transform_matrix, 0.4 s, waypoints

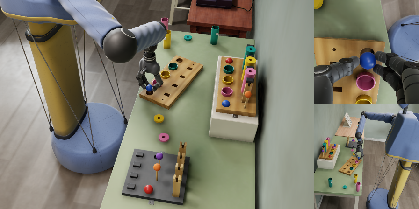R 507 -166 71, 0 1 -100, -97 25 0, 29, tips 0 -26 177, 15 26 178, -15 25 178. Base. Camera 946 -1529 1353, -20 68 -70, 96 29 1
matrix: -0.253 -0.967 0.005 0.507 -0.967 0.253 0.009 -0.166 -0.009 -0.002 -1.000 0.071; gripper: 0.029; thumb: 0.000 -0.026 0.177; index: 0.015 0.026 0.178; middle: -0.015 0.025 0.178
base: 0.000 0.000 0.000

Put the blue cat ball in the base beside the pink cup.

matrix: -0.253 -0.967 0.006 0.507 -0.967 0.253 0.009 -0.167 -0.010 -0.004 -1.000 0.047; gripper: 0.013; thumb: 0.000 -0.022 0.176; index: 0.015 0.023 0.177; middle: -0.015 0.023 0.178
